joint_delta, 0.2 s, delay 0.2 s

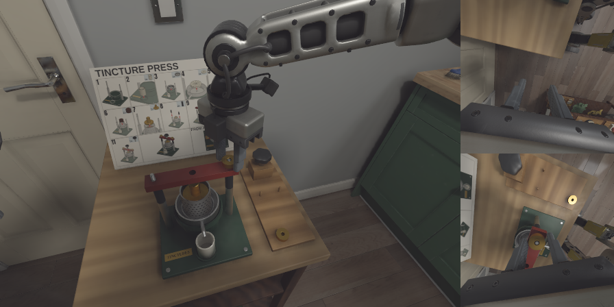R joints 112 29 -114 102 -73 75 124, 429 -103 1005, 0 0 -100, -85 -53 0, 37. L joints 101 69 -95 120 -84 92 -40, 370 284 1017, 0 0 -100, -100 0 0, 44. Torso joints 438. Base. Camera 120 -22 1317, 71 -19 -68, -26 -97 0

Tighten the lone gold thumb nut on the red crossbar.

R472510537502474526007500 B500500500
